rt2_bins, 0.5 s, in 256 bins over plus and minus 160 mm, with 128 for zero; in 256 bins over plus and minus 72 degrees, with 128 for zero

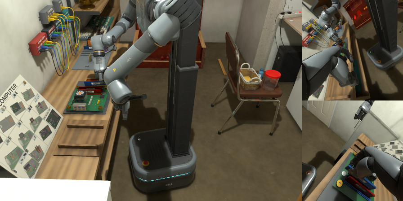R 349 0 102, -2 8 -100, 17 98 7, 1, tips 17 38 123, 24 56 125, 6 55 124, -13 42 57. L 287 381 156, 0 0 -100, 1 100 0, 16, tips 17 -24 108, 26 -69 109, 6 -44 75, -13 -40 66. Base. Camera 366 1248 872, -18 -78 -60, -97 23 0

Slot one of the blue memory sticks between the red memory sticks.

0 128 134 112 128 128 128 255 128 128 128 128 128 128 128 128 128 128 128 128 128 128 128 128 128 128 212 128 128 128 128 128 128 128 128 128 128 128 128 128 128 128
